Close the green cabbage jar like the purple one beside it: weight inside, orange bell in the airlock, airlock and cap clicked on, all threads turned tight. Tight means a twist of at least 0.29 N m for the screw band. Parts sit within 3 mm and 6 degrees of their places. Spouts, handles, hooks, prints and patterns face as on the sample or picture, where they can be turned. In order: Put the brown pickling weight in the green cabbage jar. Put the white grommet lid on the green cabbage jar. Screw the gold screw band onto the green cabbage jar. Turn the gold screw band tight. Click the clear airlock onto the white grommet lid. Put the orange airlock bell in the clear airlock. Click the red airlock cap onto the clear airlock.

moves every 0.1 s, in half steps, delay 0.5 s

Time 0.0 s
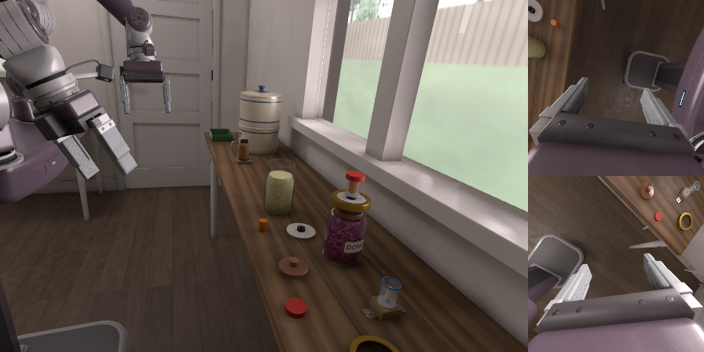C521 R439550374540591515585470457094e372447383 L424540462513596475406504466094e360446472

hold
R500494500 L498494501
R500484500e500484500 L498484501e500484500
R498470501e502468499 L500470500e503468501
R498456501e500458500 L500458500e500460500
R498446501e490458503 L500448500e495458499
R500448500e492458502 L498448501e495456499
R498456501e500458500 L498456501e500458500
R500456500e500458500 L498458501e500458500
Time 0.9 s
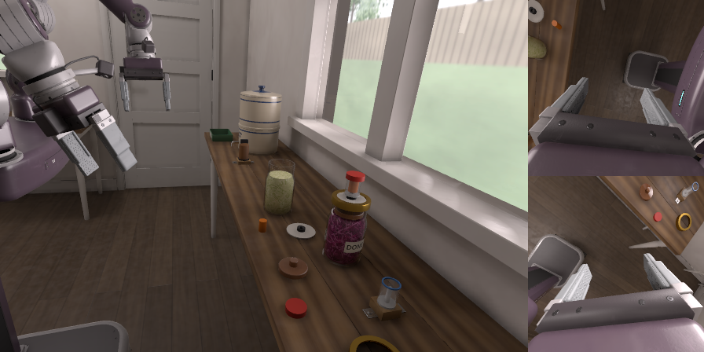C521 R439548373540591515585470457094e372446383 L424537462513596475406504466094e359445472

R500458500e500458500 L500458500e500458500
R500458500e500458500 L500458500e500458500
R498460501e502460499 L498460501e500460500
R498460501e500460500 L498460501e500460500
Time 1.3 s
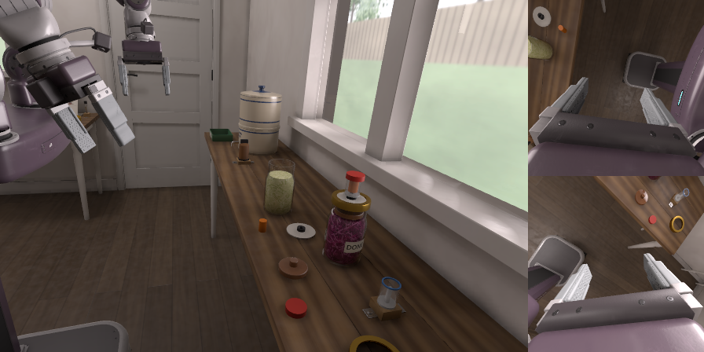C521 R439537374540591515585470457094e370437383 L424527462513596475406504466094e359436472

R498460501e502460499 L500460500e500460500
R500466500e508460498 L500466500e504460500
R500480500e511468496 L498480501e507468500
hold
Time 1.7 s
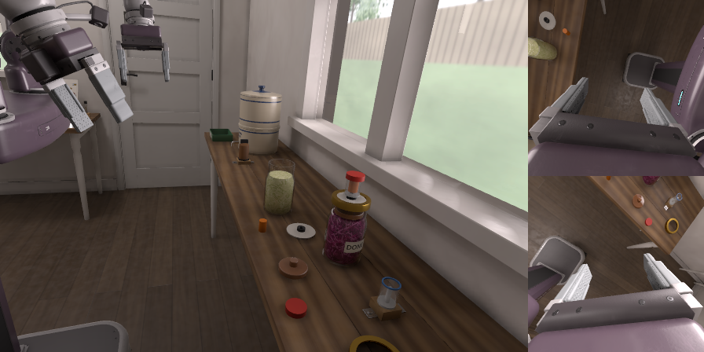C521 R439528373540591515585470457094e370427383 L424517462513596475406504466094e359427472

L500498500
hold
hold
hold
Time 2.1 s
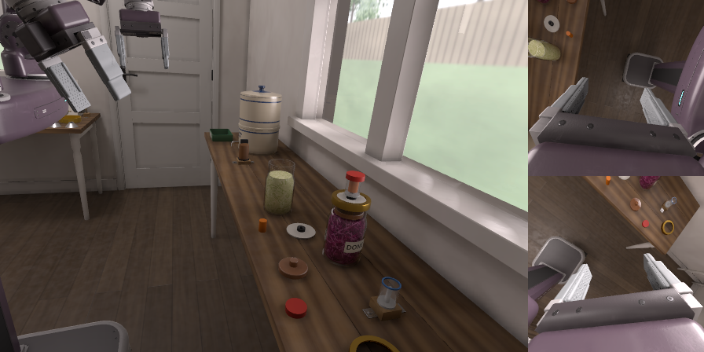C521 R439520374540591515585470457094e371419383 L424510462513596475406504466094e359418472

B502499500
B510497500
B523495500
B535492500
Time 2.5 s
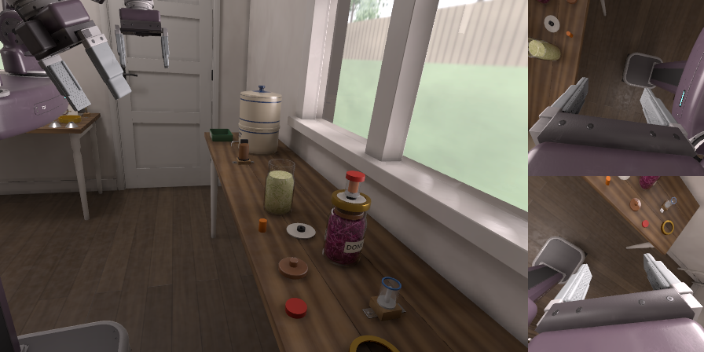C521 R439520374540591515585470457094e372417383 L424510462513596475406504466094e360416472

B545489500
B553487500
B558485500
B561485500
B561485500
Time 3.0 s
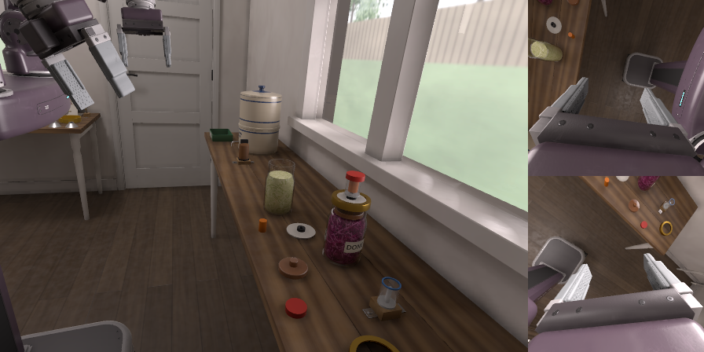C521 R442519374540590515585469457094e377417383 L427509463514596475406505466094e365416472

B557486500
B551487500
B542490500
B533492500
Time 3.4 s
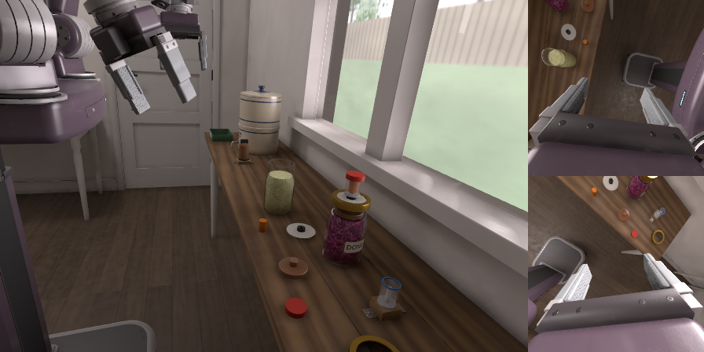C521 R466520376540591515585470457094e400417385 L452510465513596475406504466094e387416474

B521495500
hold
hold
hold
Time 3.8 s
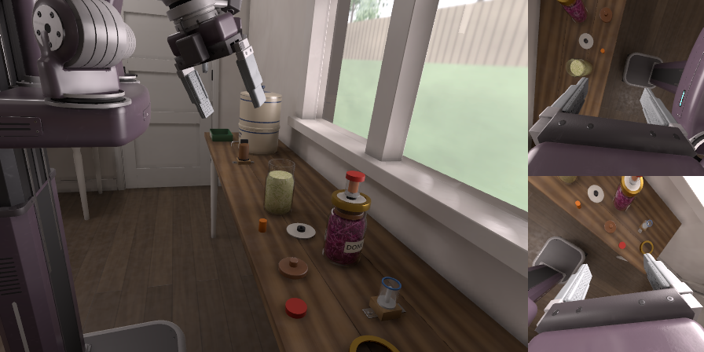C521 R493520378539591515585470457094e425417387 L478510467513596475406504466094e413416476

hold
hold
hold
hold
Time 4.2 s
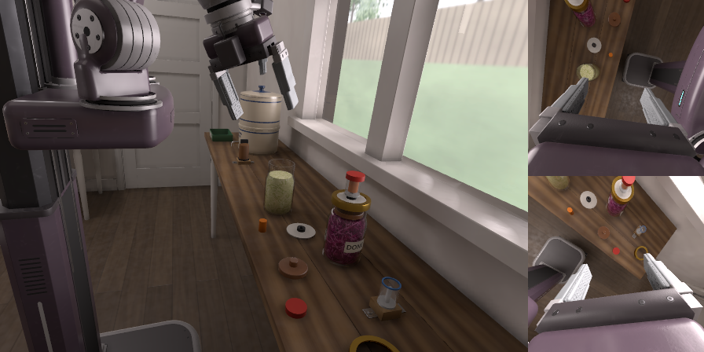C521 R503520379539591515585470457094e435417388 L488510467513596475406504466094e422416477

hold
hold
hold
R508506502495488499500 L498502508500494500500
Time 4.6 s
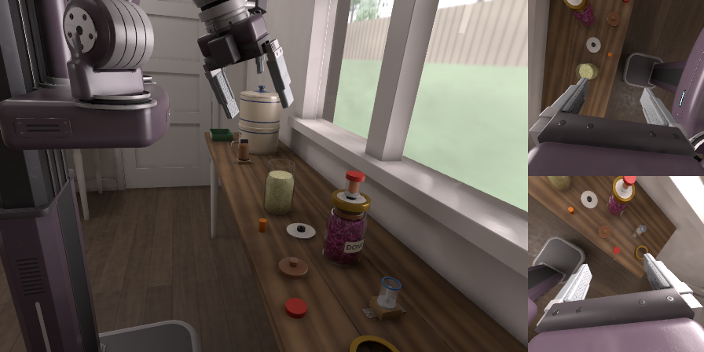C521 R501520379540591515585470457094e435417388 L487509467513596475406504466094e423416477

R518516503486472496494 L499506517497488499500
R527528507476454495500 L497512527497482499500
R536536509470438492491 L496516537497474499500
R537542511464428491500e561518485 L496516544496468498500
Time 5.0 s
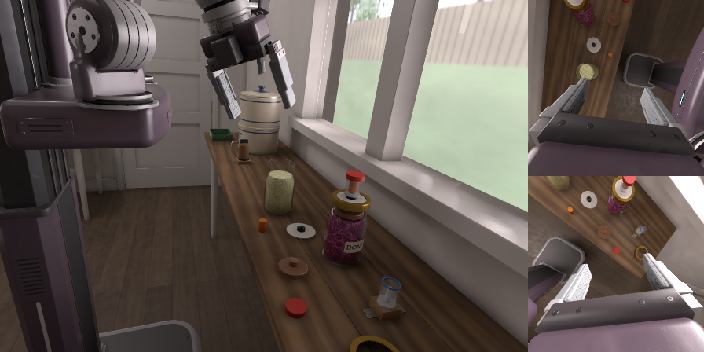C521 R502520379540591515585470457094e435417388 L487510467513596475406504466094e423416477

R533546513462422490495e566516489 L495516547496466498500
R527544514463420492500e557522494 L494518545496466498500e498502504
R524544514461420493495e542530501 L495518543496466498500e503496510
R522544513461420493500 L495516543498464497500e503496510
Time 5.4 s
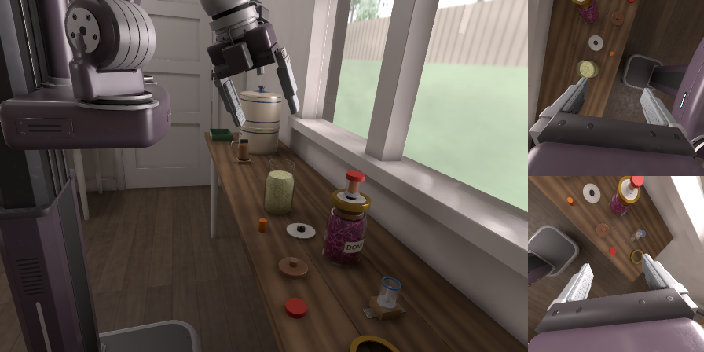C521 R505524379538591514591465478088e441418385 L487511471515596475409504459094e423416477

R518544515462420495495 L495516543498464497500e502500511
R515542514463420496500 L495516543498466497500e502502511
R515542514465420495495 L495516543498466497500e502504511
R514542515465420495500 L495516543498466497500e503504512
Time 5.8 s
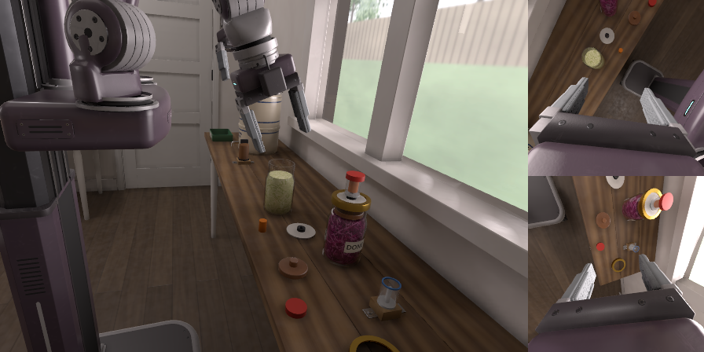C521 R513534382537592510584462540078e454422383 L486515480523594476422503437094e422417479

R513542513463420496496 L493516544497466495500e504504511
R511540514462420499500 L496516544497466495500
R511542514463420501495 L495518543498464497500
R509542515465420500500 L496518544498464497500
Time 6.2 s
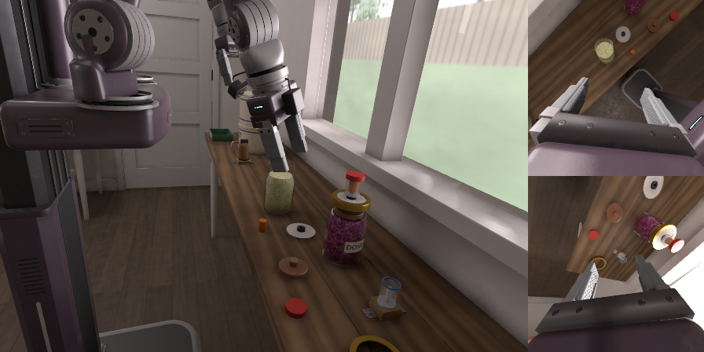C521 R518544385535594505542479588068e462430385 L485519490531593481441503419094e423416481

R509542515465420500495 L494518545499466494500
R509542515464422503500 L493518546499466494500
R507544517463422504500 L492518549500466496500
R506544515464422503500 L492518549500468496500
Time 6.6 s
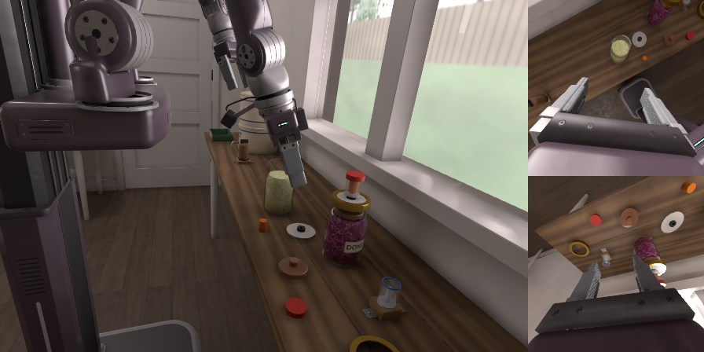C521 R521554388535594500483506598059e469438387 L485523499539591487464502407094e424417484

R506544515464420505500 L491516547500470496500
R505544516464422505500 L492512537501478497500
R505546516465420507500 L493510527502486499500
R505548516463420508500 L496504516
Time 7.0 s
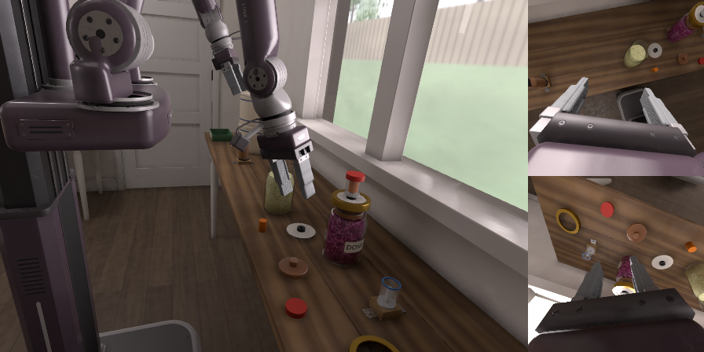C521 R523564392535594496431528566049e482443392 L484527509544590496490501400094e426419488

R505550516463420508500 L499500505500498500500
R505552516464422510500
R505554516464422510500
R503558517465424511500
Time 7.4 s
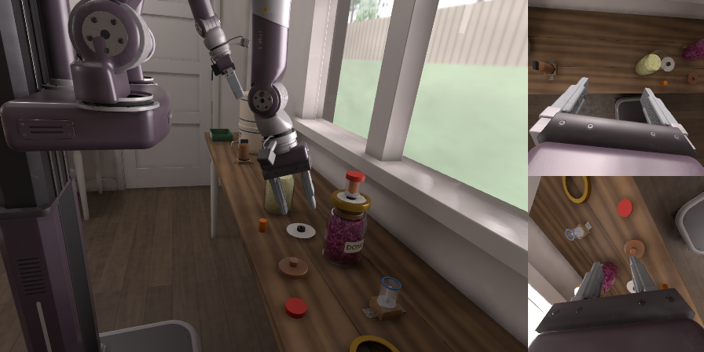C521 R525574395535593491407535507049e494451399 L483531519547588505511500401094e428421492

R502556515468432509500
R502548511480456505500
R500538507492480502500
R499520503
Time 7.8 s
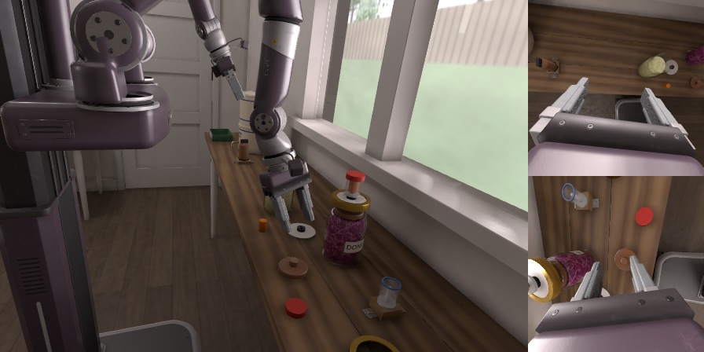C521 R527585399535592486420522445049e502462407 L482532522546588507514500401094e428422493

hold
R499498498500500500500
hold
hold
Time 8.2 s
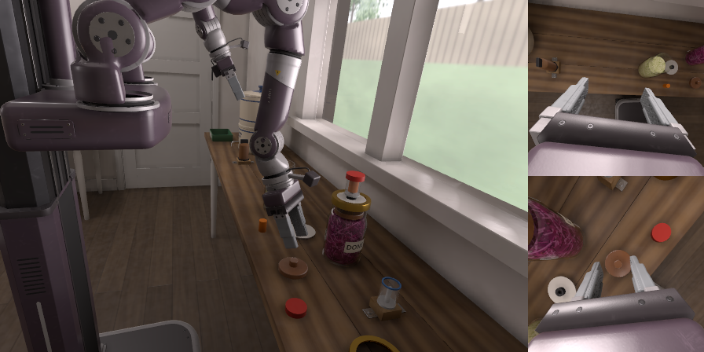C521 R527598403537591482454501411049e506475414 L482532522546588507514500401094e428422493

hold
hold
R497498499 L496498498
R496498498 L496496498
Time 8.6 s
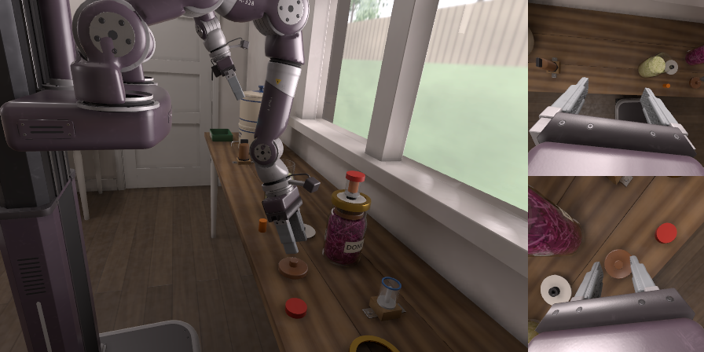C521 R528601403537591482457500410049e506478414 L482531522546588507514500401094e428422493

hold
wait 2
R499510498
R501522497
R501534495
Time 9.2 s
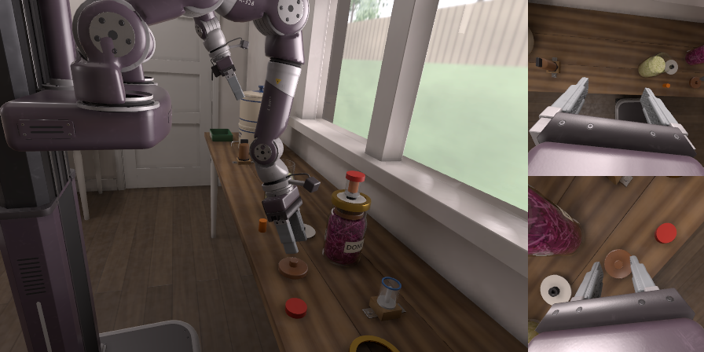C521 R527600403537591482457500410049e506478414 L482531521546588507514500401094e428422493

R503540494
R504536495
R502526499502498499500
R500514500
hold
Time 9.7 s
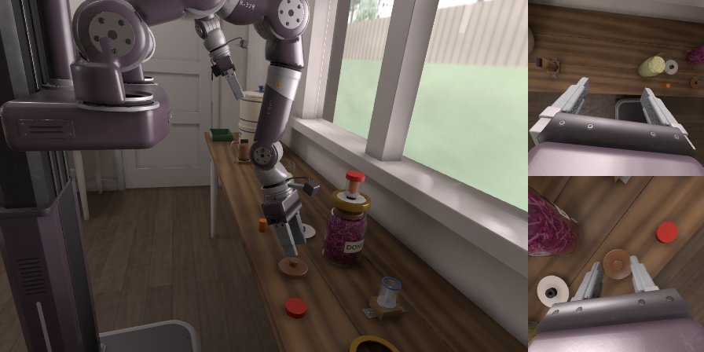C521 R528603403537591482456500410049e507481414 L482531521546588507514500401094e428422493

hold
R497498499500500500460
R497498499500500500460
R499498498500500500468
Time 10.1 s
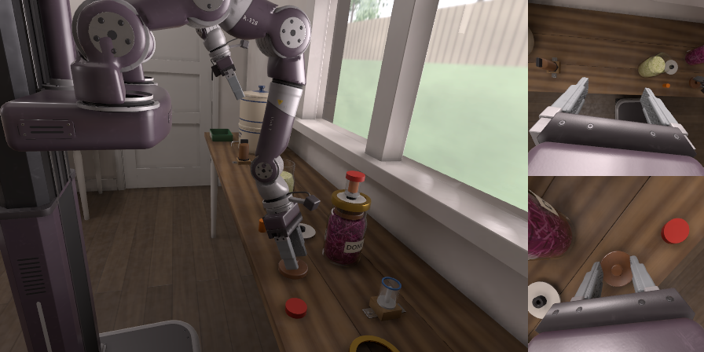C521 R529611402537591482457500410049e509489414 L482531521546588507514500401094e428422493

hold
hold
hold
R498480501
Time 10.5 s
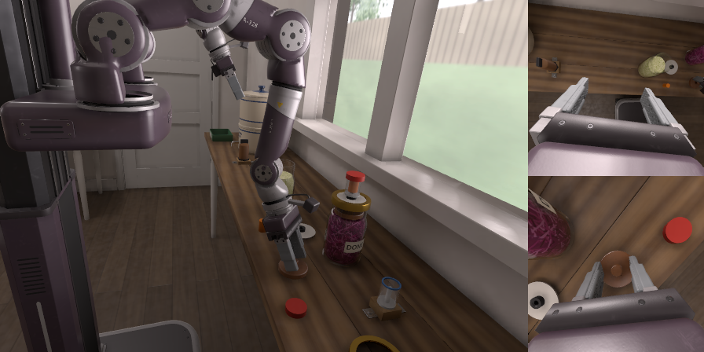C521 R528611402537591483457500410032e509489414 L482531521546588507514500401094e428422493

R500462507503498501500
R498446524509490504500
R495436543517482509500
R494436552522476510500
R492444558522472513500
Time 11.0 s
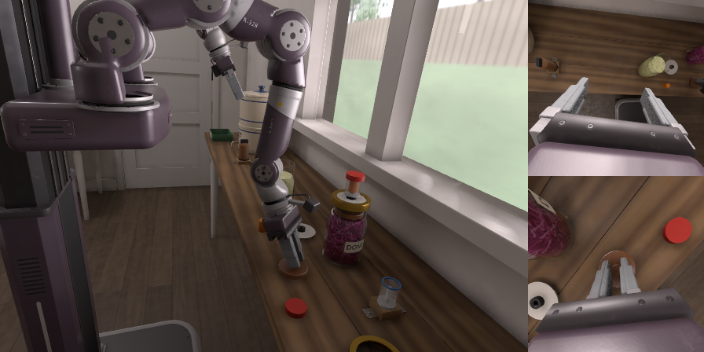C521 R528611402537591483457500410019e509489413 L482531521546588507514500401094e428422493

R491446563515470514500
R492442570510466513500
R493442574503464510500
R493442579497464506500
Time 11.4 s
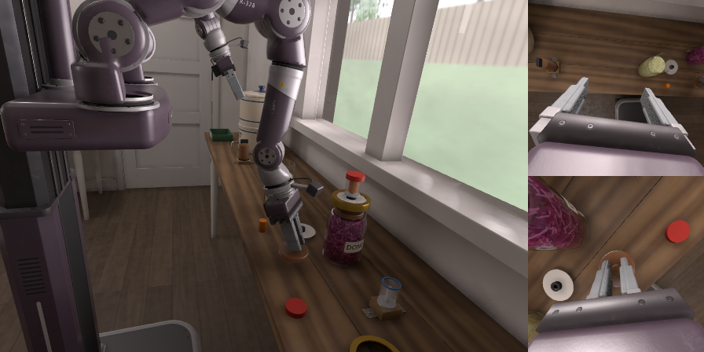C521 R528601407535593491464505407019e507477413 L482531521546588507514500401094e428422493

R492442581494464506500
R493444583494464506500
R493444590495462503500
R492444593497464499500
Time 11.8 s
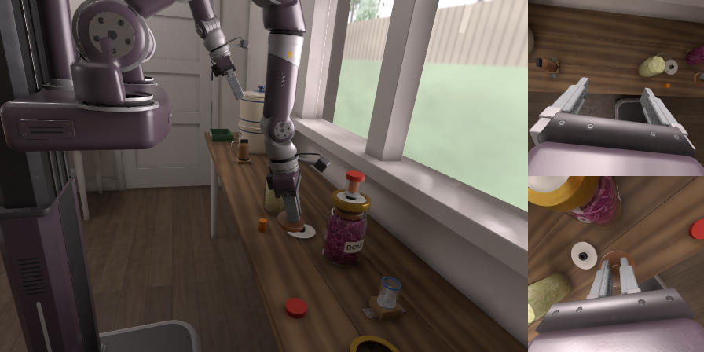C521 R527589421526596509484513402019e502464412 L482531521546588507514500401094e428422493

R495450586497470488500e455484529
R499460580500476477500
R501466572503480470500
R501474564504484472500
